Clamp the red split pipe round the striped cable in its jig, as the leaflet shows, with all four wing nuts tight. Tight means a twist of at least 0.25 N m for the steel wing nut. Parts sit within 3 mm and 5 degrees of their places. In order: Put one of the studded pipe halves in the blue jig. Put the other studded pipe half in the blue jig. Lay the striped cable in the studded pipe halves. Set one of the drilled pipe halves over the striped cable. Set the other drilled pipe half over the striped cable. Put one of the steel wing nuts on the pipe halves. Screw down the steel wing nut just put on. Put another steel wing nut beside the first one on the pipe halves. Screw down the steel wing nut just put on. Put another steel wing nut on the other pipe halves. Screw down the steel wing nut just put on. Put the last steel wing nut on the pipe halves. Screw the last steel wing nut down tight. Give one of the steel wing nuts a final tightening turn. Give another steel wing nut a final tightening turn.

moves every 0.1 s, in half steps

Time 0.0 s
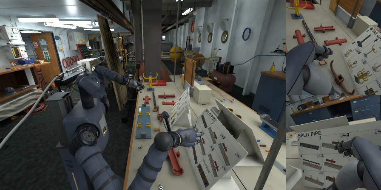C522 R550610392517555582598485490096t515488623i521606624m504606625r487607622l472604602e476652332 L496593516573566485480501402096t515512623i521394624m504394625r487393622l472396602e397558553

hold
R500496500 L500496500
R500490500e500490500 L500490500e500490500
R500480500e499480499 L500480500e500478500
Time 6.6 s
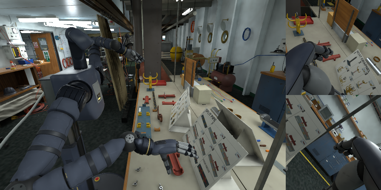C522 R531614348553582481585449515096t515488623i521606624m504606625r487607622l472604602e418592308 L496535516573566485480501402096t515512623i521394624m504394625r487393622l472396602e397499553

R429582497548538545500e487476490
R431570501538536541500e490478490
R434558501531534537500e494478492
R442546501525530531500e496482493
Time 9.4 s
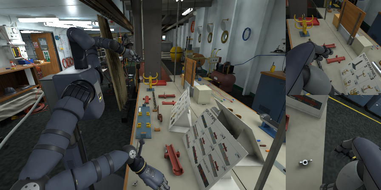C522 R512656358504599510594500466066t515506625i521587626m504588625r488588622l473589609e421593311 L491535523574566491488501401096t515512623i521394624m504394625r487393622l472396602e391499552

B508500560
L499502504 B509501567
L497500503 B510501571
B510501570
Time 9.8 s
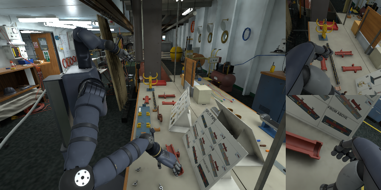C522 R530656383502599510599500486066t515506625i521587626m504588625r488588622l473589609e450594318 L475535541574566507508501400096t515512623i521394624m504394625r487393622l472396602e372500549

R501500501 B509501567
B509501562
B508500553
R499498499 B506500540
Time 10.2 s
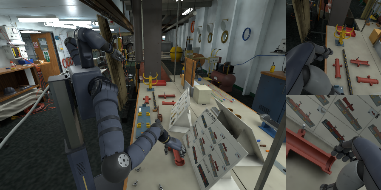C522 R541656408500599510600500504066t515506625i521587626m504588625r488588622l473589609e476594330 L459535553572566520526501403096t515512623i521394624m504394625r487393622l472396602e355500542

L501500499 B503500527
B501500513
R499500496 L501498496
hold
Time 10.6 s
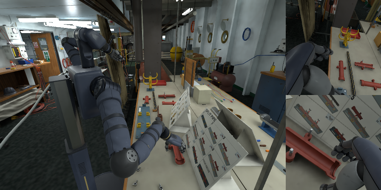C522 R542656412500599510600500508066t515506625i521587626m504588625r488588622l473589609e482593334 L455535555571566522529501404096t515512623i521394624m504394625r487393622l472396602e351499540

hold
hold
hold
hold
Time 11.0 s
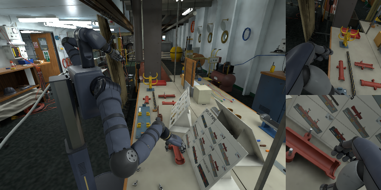C522 R542656412500599510600500508066t515506625i521587626m504588625r488588622l473589609e482593334 L456535555571566522529501404096t515512623i521394624m504394625r487393622l472396602e352499540

hold
hold
R508500514500502500500
R517500534500506500500
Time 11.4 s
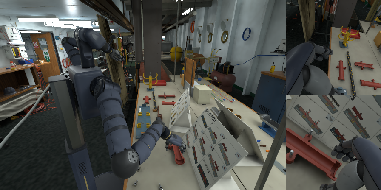C522 R544656414500599510600500506066t515506625i521587626m504588625r488588622l473589609e482595335 L455535555571566522529501404096t515512623i521394624m504394625r487393622l472396602e352499540

R530500555500510500500
R537504571500510500500
R534526565500510500500
R524548547500508500500
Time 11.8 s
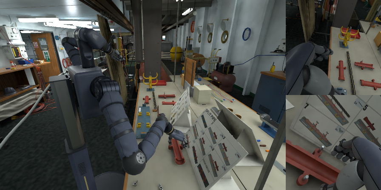C522 R551660428500599510600500499066t515506625i521587626m504588625r488588622l473589609e488610349 L456535555571566522529501404096t515512623i521394624m504394625r487393622l472396602e352499540

R510554524
R501548507500502500500
R499538499
R499526499
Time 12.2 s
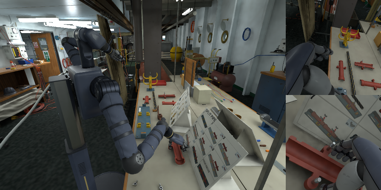C522 R551669430500599510600500497066t515506625i521587626m504588625r488588622l473589609e486616355 L455535555571566522529501404096t515512623i521394624m504394625r487393622l472396602e352499540

R499514499
R500504500
hold
Rt500504500i500496500m500496500r500496500l500498500
Rt500505500m500495500r500495500l500497500
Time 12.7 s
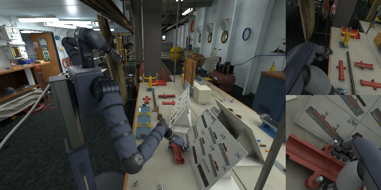C522 R551671430500599510600500497065t515507625i521586626m504587625r488587622l473588610e486616355 L455535555571566522529501404096t515512623i521394624m504394625r487393622l472396602e352499540

Ri500496500m500495500r500495500l500498500
Rt500504500i500495500m500495500r500495500l499501499
Rt500504500i500495500m500495500r500495500l499503498
Rt500504500i500495500m500495500r500495500l499503498
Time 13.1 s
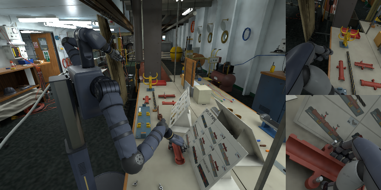C522 R551671430500599510600500497053t515512625i521580626m504580625r488580622l473582611e486616355 L456535555571566522529501404096t515512623i521394624m504394625r487393622l472396602e352499540

Rt500504500i500495500m500495500r500495500l499508498
Rt500504500i500495500m500495500r500495500
Rt500504500i500495500m500495500r500495500
Rt500504500i500499500m500499500r500500499
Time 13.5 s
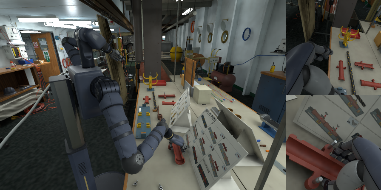C522 R552671430500599510600500497043t515517625i521575626m504575626r488575622l472590609e486616355 L456535555571566522529501404096t515512623i521394624m504394625r487393622l472396602e352499540

Rt500504500m500501500r500501500
Rt500505499i500496499m500498499r500499500
Rt501515497i500489498m500493498r500498500
Rt502525493i500483496m500490497r500495499l500499500
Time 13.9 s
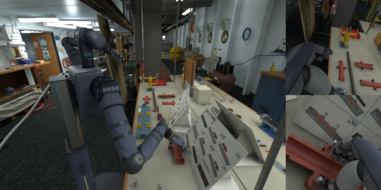C522 R551671430500599510600500497041t515520624i521575625m504575625r488576622l472590609e486616355 L456535555571566522529501404096t515512623i521394624m504394625r487393622l472396602e352499540

Rt502528492i499482496m500490497r500495499
Rt502528492i499482496m500490498r500495499l500499500
Rl500498501
hold
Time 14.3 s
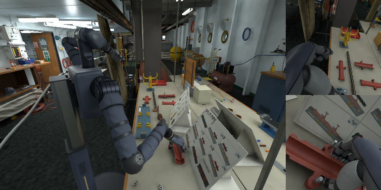C522 R551671430500599510600500498038t515521624i521574625m504574625r487575621l472589609e486616355 L456535555571566522529501404096t515512623i521394624m504394625r487393622l472396602e352499540

hold
R500486500l500501500
R499470499500496497500e511484489
R501452501501488493500
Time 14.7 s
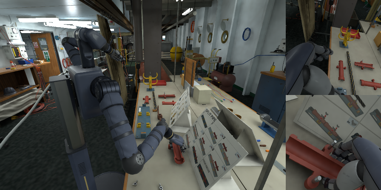C522 R551669429500600510600500499039t516520624i521574625m504573625r487574621l472588610e486615354 L456535555571566522529501404096t515512623i521394624m504394625r487393622l472396602e352499540

R499442501500478489500
R492434508500468486500
R484438516500460483500
R479448527501454479500
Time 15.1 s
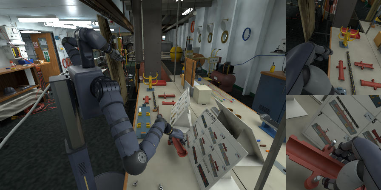C522 R550657431508599511597490522038t516520624i520574625m504573625r487574621l472588610e489606347 L456535555571566522529501404096t515512623i521394624m504394625r487393622l472396602e352499540

R469458537503448477500
R462468547504444479500
R458476554508442480500e516466484
R458484557508442483500e523470492
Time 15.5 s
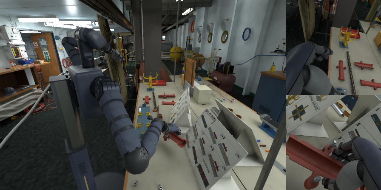C522 R543651442518596519577474558038t516520624i521573625m504573625r487574621l472588610e491599342 L456535555571566522529501404096t515512623i521394624m504394625r487393622l472396602e352499540

R458488557508442486500t500529491e533470501
R460492554507444490500e545466508
R465494550506448494500e555464518
R470494544503452497500
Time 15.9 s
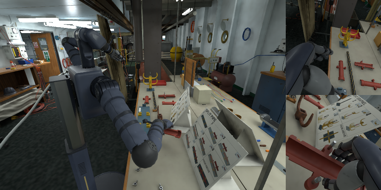C522 R534651454515594531544466583039t515519624i521573625m504573625r487573621l472588610e500593343 L456535555571566522529501404096t515512623i521394624m504394625r487393622l472396602e352499540

R473492541500458500500
R476492538497462500500
R477492537496464501500
R479490535493464501500
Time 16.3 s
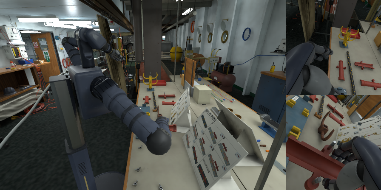C522 R528651463506595532517468593039t515519624i521573625m504573625r487573621l472588610e513585351 L456535555571566522529501404096t515512623i521394624m504394625r487393622l472396602e352499540

R479490535493466501500
R479492535492466500500
R476492535489466500500e547474558
R477490537487464499500e540484559
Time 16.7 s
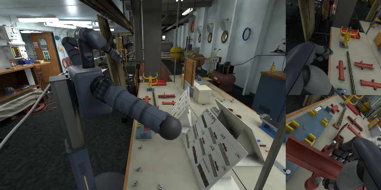C522 R524651470498597525492475596039t515519624i521573625m504573625r487574621l472588610e524579362 L456535555571566522529501404096t515512623i521394624m504394625r487393622l472396602e352499540

R475490540487462499500e533498564
R469490545484458499500e531504574
R467490550482452496500
R465490555479448493500
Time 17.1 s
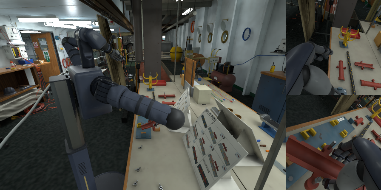C522 R517651480494599512460487591038t515519624i521573625m504573625r487574621l472588610e531579379 L456535555571566522529501404096t515512623i521394624m504394625r487393622l472396602e352499540

R460492559480444492500
R458492562483442492500
R458492562484440493500
R456492561490440496500e494502627
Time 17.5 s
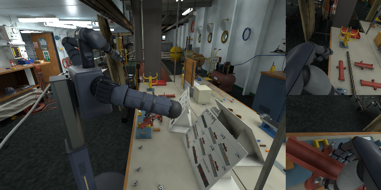C522 R509651492498600496424501565038t515519624i521573625m504573625r487574621l472588610e534581405 L456535555571566522529501404096t515512623i521394624m504394625r487393622l472396602e352499539

R456496561494440500500e483504622
R458500559496440501500e470510620
R460506557497442503500e460512613
R469516542497450503500e458512596
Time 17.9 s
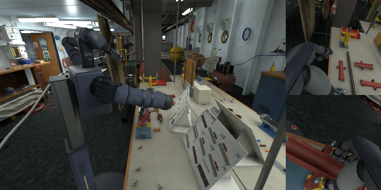C522 R500652506500600492403502525038t515519624i521573625m504573625r487574621l472588610e528584431 L456535555571566522529501404096t515512623i521394624m504394625r487393622l472396602e352499539

R479522527497462503500e460514576
R490522513499474501500e470512550
R497518503500484500500e482510524
R500508497500494500500e493504513
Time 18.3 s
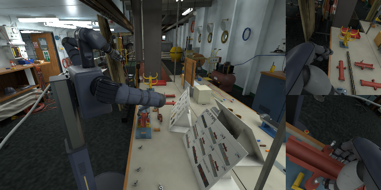C522 R497659509500600490400501503038t515519624i521573625m504573626r487574621l472588610e521587443 L456535555571566522529501404096t515512623i521394624m504394625r487393622l472396602e352499540

Re500498503
hold
hold
hold
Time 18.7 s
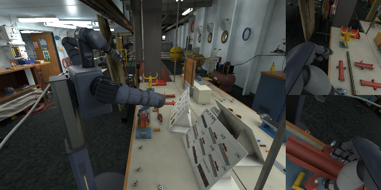C522 R497659509500600490400500502038t515519624i521573625m504573626r487574621l472588610e521587443 L456535555571566522529501404096t515512623i521394624m504394625r487393622l472396602e352499540

R497498500497500500500
R496502499494500500500
R493502499494498500500
R493502499496498499500
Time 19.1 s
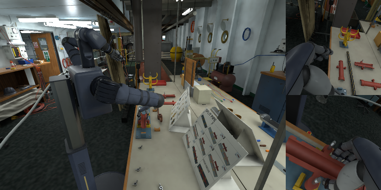C522 R496661509500599487400500501038t515519624i521573625m504573626r487574621l472588610e519588445 L456535555571566522529501404096t515512623i521394624m504394625r487393622l472396602e352499540

R496504499
R499506499
R499504499
R499504499
